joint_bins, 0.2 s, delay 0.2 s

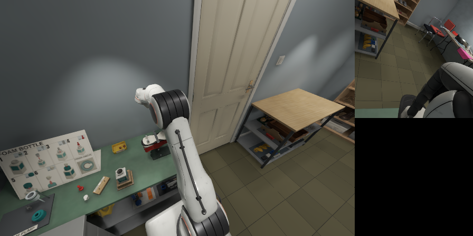R joints 1 34 84 -67 108 100, 599 -139 212, -3 -6 -100, -60 -80 7, 0, tips 21 50 176, 23 81 178, 9 62 94, -14 58 84, -30 58 75. Torso joints 559. Base. Camera 17 117 835, 67 -36 -65, -47 -88 0

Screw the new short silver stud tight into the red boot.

140 146 97 128 175 142 0 128 128 128 128 128 128 128 129 126 128 129 128 128 128 128 128 128 128 128
